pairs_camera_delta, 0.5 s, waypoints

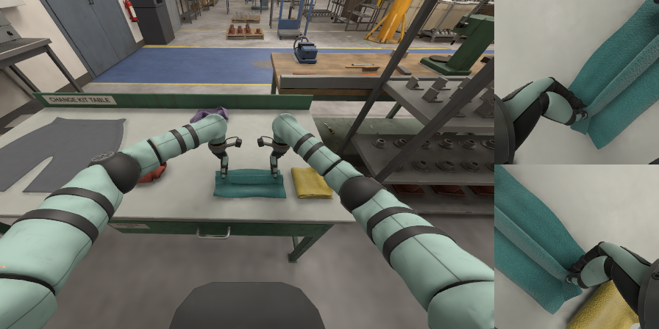R 107 41 645, 0 99 10, 0 -10 99, 0, tips 13 30 105, 18 41 105, 4 40 104. L -90 43 643, 0 99 11, 0 11 -99, 0, tips 12 -29 104, 18 -40 105, 4 -40 105. Base. Head 0 42. Camera 751, 0 -65 -76

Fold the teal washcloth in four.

R: position x=+0 y=-2 z=-2 rotation rx=+5.0 ry=+0.0 rz=+0.0 grip=+31 thumb thumb_x=+0 thumb_y=-14 thumb_z=-1 index index_x=+0 index_y=+23 index_z=+0 middle middle_x=+0 middle_y=+21 middle_z=+0 | L: position x=+0 y=-2 z=-2 rotation rx=+4.8 ry=+0.0 rz=+0.0 grip=+32 thumb thumb_x=+1 thumb_y=+14 thumb_z=+0 index index_x=-1 index_y=-23 index_z=+0 middle middle_x=-1 middle_y=-21 middle_z=+0 | base forward=+0 left=+0 turn_left=+0.0 | head pan=-0.2 tilt=+0.0
